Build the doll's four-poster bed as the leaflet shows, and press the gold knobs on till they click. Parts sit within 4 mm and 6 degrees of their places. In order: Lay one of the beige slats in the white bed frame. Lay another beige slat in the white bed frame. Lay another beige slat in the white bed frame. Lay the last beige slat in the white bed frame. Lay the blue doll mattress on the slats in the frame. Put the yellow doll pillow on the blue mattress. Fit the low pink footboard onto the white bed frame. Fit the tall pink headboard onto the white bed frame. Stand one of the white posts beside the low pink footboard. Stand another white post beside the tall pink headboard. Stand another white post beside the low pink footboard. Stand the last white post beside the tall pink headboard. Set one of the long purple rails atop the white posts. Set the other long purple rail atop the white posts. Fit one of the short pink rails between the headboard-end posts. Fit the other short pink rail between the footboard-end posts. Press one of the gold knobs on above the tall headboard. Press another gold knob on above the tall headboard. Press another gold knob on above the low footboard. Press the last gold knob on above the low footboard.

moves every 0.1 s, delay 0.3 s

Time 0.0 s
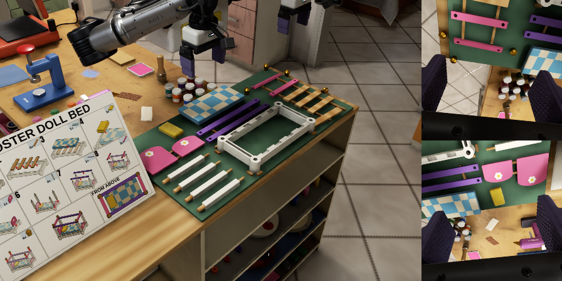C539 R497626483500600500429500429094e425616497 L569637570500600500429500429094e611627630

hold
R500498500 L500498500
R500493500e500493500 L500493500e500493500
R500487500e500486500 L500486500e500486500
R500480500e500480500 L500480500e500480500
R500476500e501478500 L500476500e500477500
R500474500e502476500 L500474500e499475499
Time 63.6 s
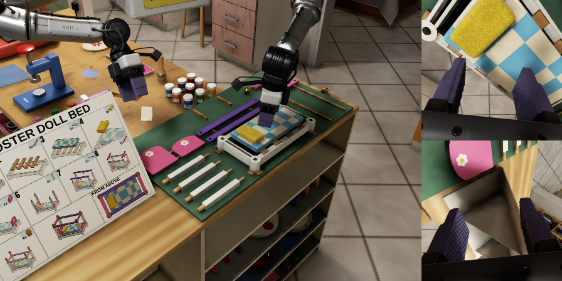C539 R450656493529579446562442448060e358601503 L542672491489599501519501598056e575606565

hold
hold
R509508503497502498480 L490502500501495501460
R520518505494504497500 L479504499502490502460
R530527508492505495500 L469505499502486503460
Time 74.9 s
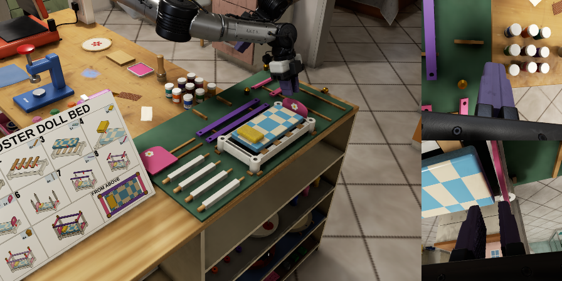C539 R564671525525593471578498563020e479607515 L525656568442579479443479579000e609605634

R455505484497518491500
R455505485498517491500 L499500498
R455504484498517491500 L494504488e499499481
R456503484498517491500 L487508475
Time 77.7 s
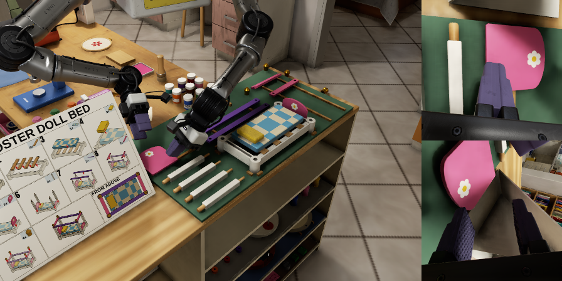C539 R453684487532550420538415462046e369623501 L474690470442579480443478579000e535632552

L500507501500500499500
L500513501
L500514501
L500510500
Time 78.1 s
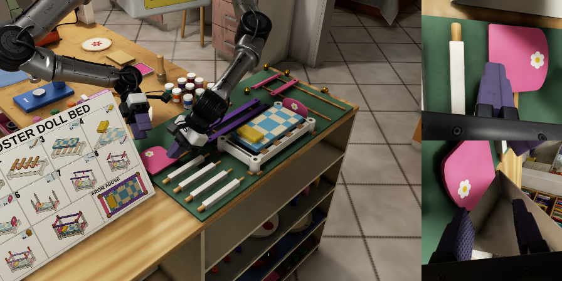C539 R453684487532550420538415462046e370623501 L475690470442579479443479579000e534633552

L500507500
R500500499 L501505500
R501501498 L501504499
R503502497 L501504499
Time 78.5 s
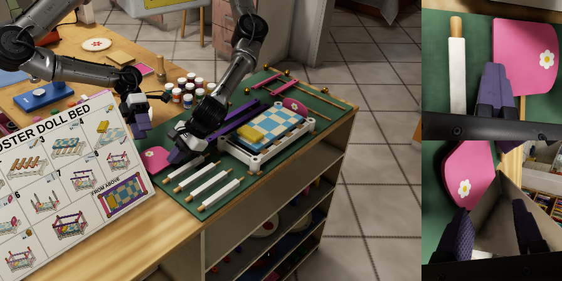C539 R453684487532550420538415462046e370623501 L475695470443579479443479579000e532635552

R507506494
R509509491 L500502500
R511510490
R510508490
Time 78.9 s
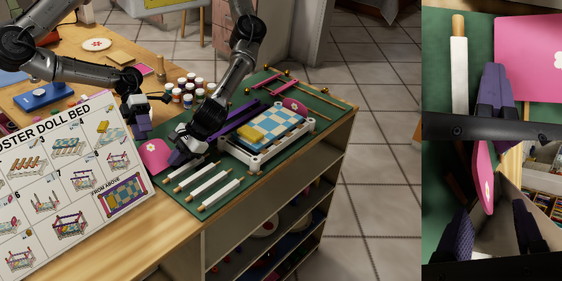C539 R454684486532550420538415462046e370623500 L475697470443579479443479579000e530636552

R508506493
R504504495
R502503498
hold
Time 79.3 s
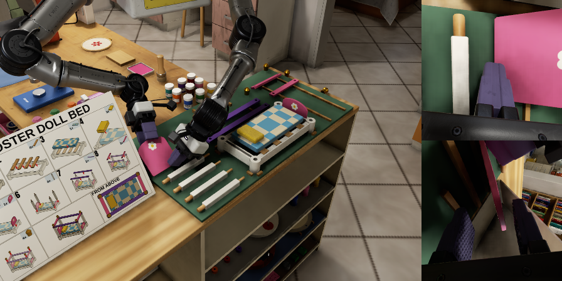C539 R458688482532550420538415462046e374625499 L475697470443579479443479579000e530636552

hold
R499500500500500500460
R499500500500500500460
R500500500500500500460
R500500501500500500460
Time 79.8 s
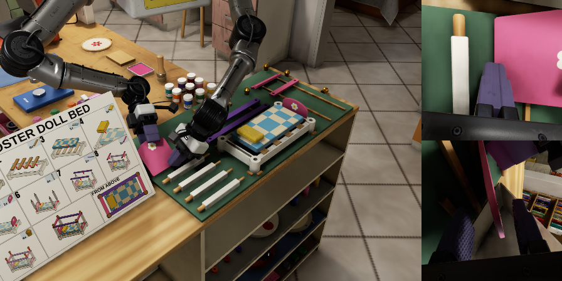C539 R459689481532550420538415462046e376626499 L475697470443579479443479579000e530636552

R500500501500500500467
hold
hold
hold
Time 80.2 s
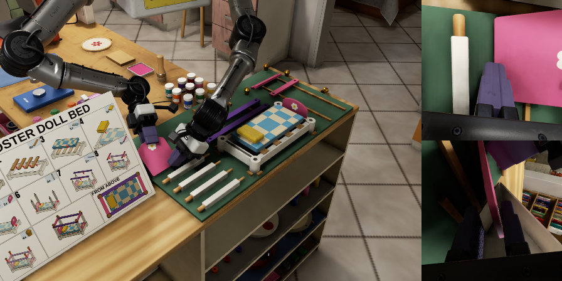C539 R459689481532550420538415462019e376626499 L475697470443579479443479579000e530636552

hold
hold
R494488506 L503489497
R488476511501501499500e486486502 L506476497e514484496
R490471509507504497500 L509467507
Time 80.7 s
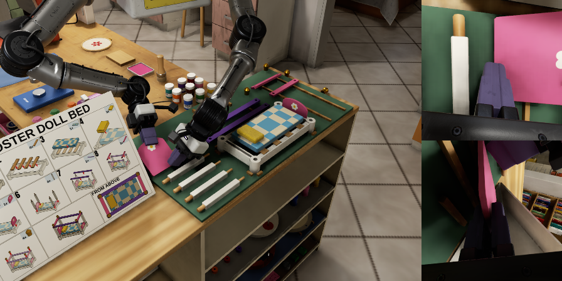C539 R459689481532550420538415462005e376626499 L475697470443579479443479579000e530636552

R497472503513507496500 L510467523
R501473501516510495500 L512471537
R501473501517511495500 L511475542
R500472501516511495500 L508481536
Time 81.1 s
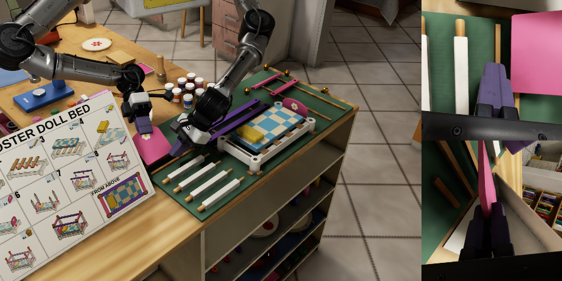C539 R456680484531555422534417455005e371621499 L477687472443579479442480579000e537631552

R500472500516511496500 L506485526e527485509
R499472499516511496500 L503492514e514491505
R500473500515511497500 L501497505
R500478501512510498500
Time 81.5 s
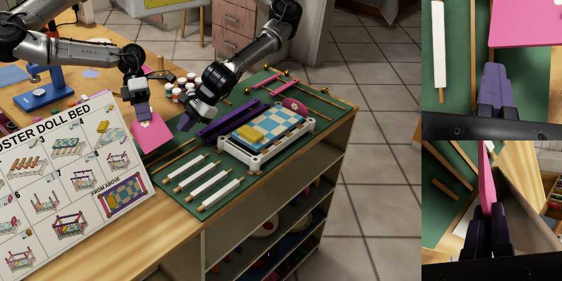C539 R456668485524570433520429433005e368614499 L482677487443579479442480579000e558624558

R500484501509508498500
R501491500505504499500
hold
R500500500
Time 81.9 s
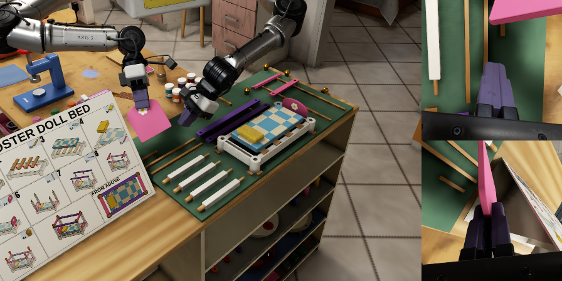C539 R456658485518581445506443418005e368607498 L482676489443579479443479579000e562622559

hold
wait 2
B499504503
B495516511
B491531522
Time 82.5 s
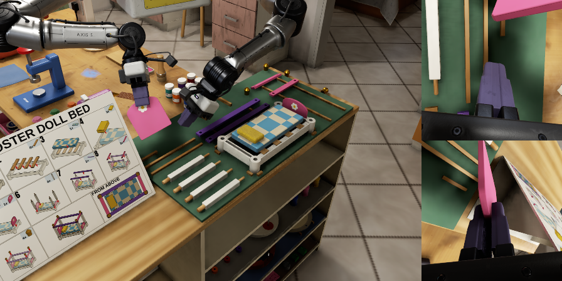C539 R456657485517583447504445416005e368606498 L482676489443579479443479579000e562622559

B488545531
B487552536
B488551534
B491542528
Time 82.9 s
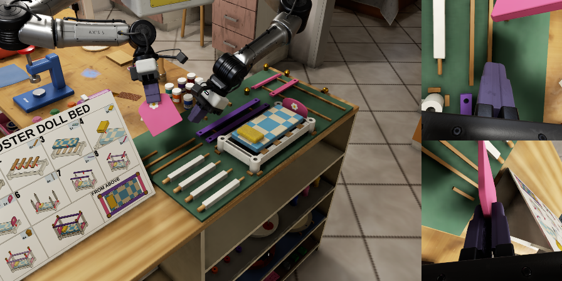C539 R467657491519583447507445417005e376606500 L493676496443579477439479577000e567622566

L497500499 B495526518
hold
hold
hold
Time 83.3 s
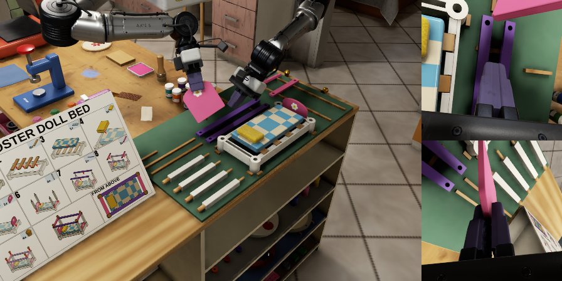C539 R495657507524583450515446417005e403606507 L520676515446579472432479571000e587622592

hold
hold
hold
hold
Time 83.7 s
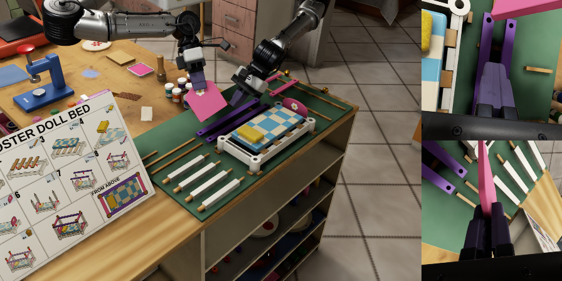C539 R495657506524583449515445418005e406606507 L520676514446579471432479571000e589622594

hold
hold
hold
R503501496504503500500
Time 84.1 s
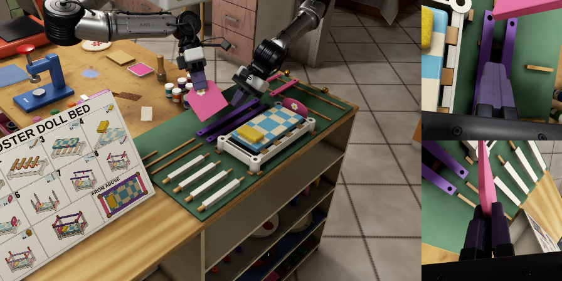C539 R495657507524583449515445418005e406606507 L520676515446579471432479570000e590622594

R507502492508507500500
R512502488510510500500
R514503487512512501500
R514503487513513502500
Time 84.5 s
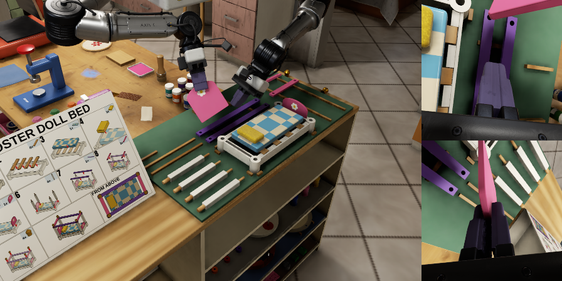C539 R496657506523585452513449415005e407606507 L520676515446579471432479570000e590622595

R514503486513514502500
R513503486512514502500
R513503486512514502500
R514503487512514503500
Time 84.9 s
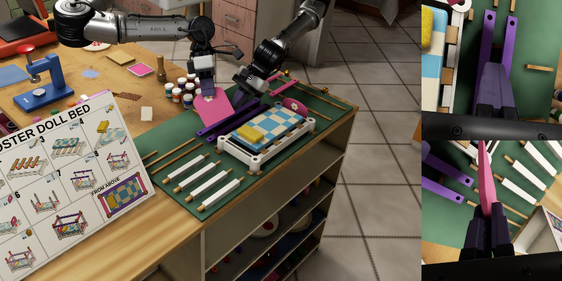C539 R501658500513592464498464407005e414606505 L521676515446579471432479570000e590622595

R514502487511514504500
R514502486511514505500
R514502486510515505500
R514502486510515505500e527500498
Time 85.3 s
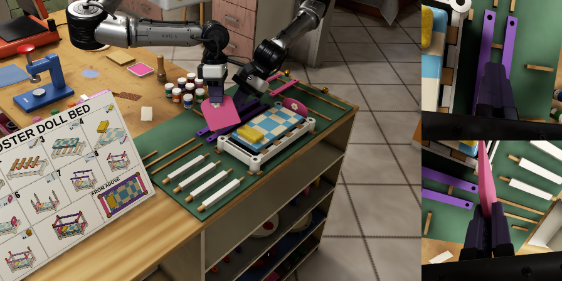C539 R507660495504598480479481404005e423607503 L521676515446579471432479570000e590622595

R514502486510515506500e527500499
R514502486510515506500e531499499
R514502487509514507500e530502501
R513502487508514508500e533502502
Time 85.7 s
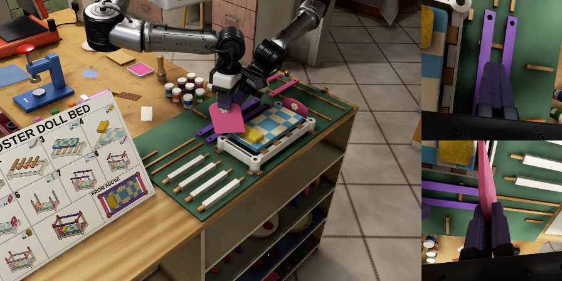C539 R513660489494600495460493409005e434608502 L521676515446579471432479570000e590622595

R514502487508514508500
R513503487508514509500
R512504488507513509500
R508511492505509506500
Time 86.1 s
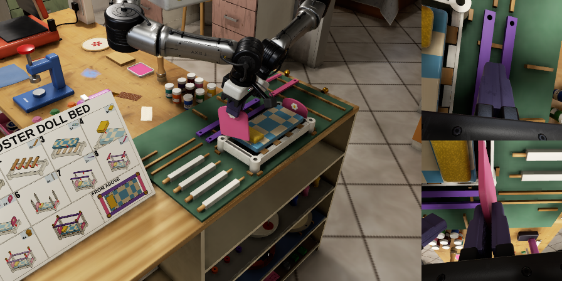C539 R519662483483598511442500419005e447608502 L521676515446579471432479570000e590622595

R504516497502505503500
R500513499
hold
R500500499
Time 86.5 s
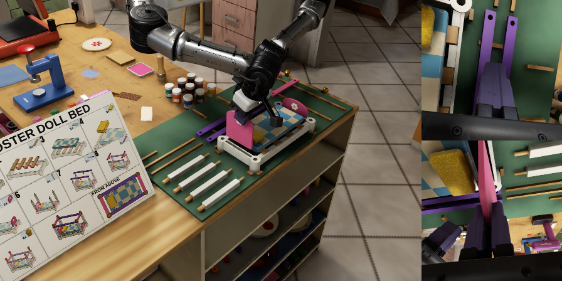C539 R523665479476594524430500429005e461610505 L521676515446579471432479570000e590622595

hold
hold
R500504500501500500500
R501508500
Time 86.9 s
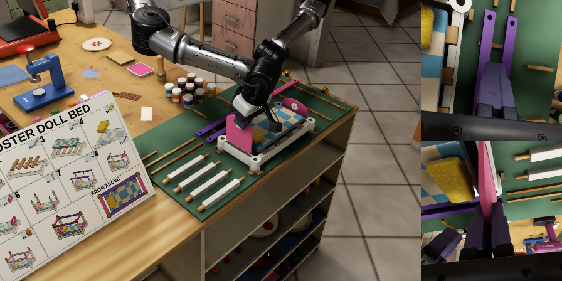C539 R523667479476594524429500430005e462612505 L521676515446579471432479570000e590622595

R501510500
R500508500
R500505500
hold
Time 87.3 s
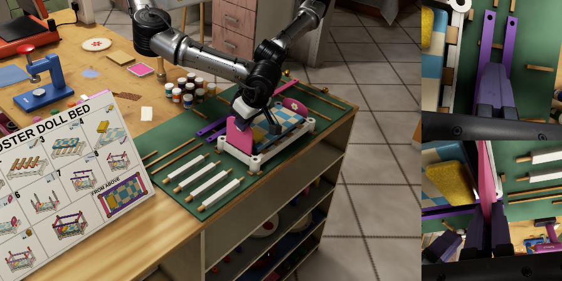C539 R523669479476594525429500430005e463613506 L521676515446579471432479570000e590622595

hold
hold
R500505500
R500509500
R500510500
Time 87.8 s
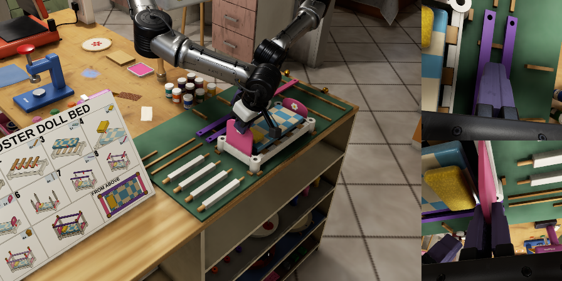C539 R523671479476594524429500430005e464614506 L521676515446579471432479570000e590622595

R500508500500499500500
R500506500
R500503500500500500514
R500502500500500500513
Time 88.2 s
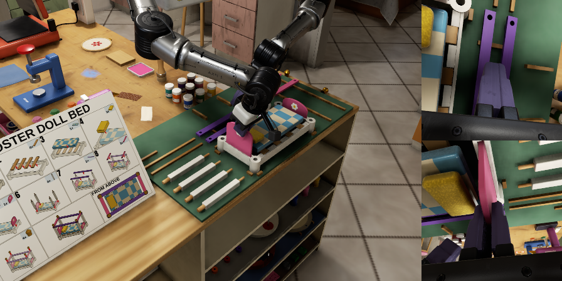C539 R523674479476594525429500430005e464615506 L521676515446579471432479570000e590622595

hold
hold
hold
hold
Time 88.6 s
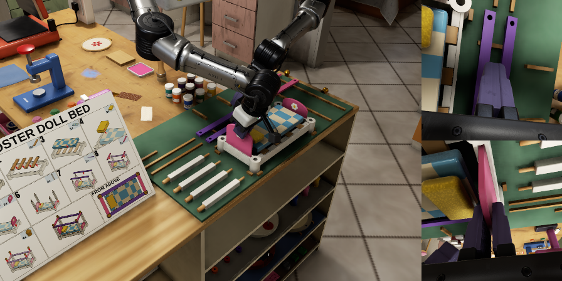C539 R523675479476594524429500429011e464616507 L521676515446579471432479570000e590622595

hold
hold
R500485500 L502498512
R499471499 L504495526
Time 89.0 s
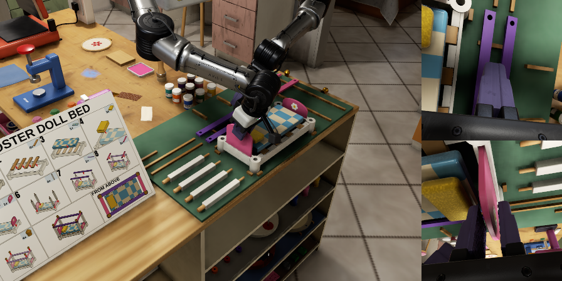C539 R523675479476594524430500429018e465616507 L521676515446579471432479570000e590622595

R499469495500494499500e495482496 L506493538
R498479490500488498514e497484498 L507492545
R496489487499484497500 L507492549
R495496485499482497500 L507492550
